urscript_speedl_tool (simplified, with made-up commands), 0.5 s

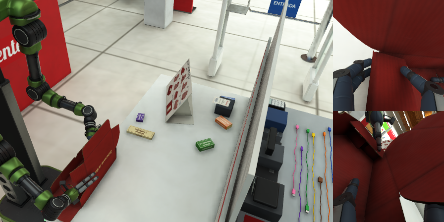R -316 1184 835, 62 1 78, 42 -85 -32, 126, tips 0 -75 146, 12 74 147, -12 74 147. L -267 1182 1035, 66 59 -47, -47 -16 -87, 59, tips 0 35 144, 12 -42 146, -12 -41 146. Base. Camera 1261, 4 65 76, 100 -6 0

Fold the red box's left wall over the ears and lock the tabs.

right: speedl(in_tool([0.000, 0.000, 0.000, 0.00, 0.00, 0.00]), a=5)
right: rq_move(0)
right: set_thumb([0.000, 0.000, 0.000])
right: set_index([0.000, 0.000, 0.000])
right: set_middle([0.000, 0.000, 0.000])
left: speedl(in_tool([-0.002, 0.004, 0.003, 0.00, 0.00, 0.00]), a=5)
left: rq_move(167)
left: set_thumb([0.000, -0.002, 0.000])
left: set_index([0.000, 0.003, 0.000])
left: set_middle([0.000, 0.003, 0.000])
set_base([0.000, 0.000, 0.000])
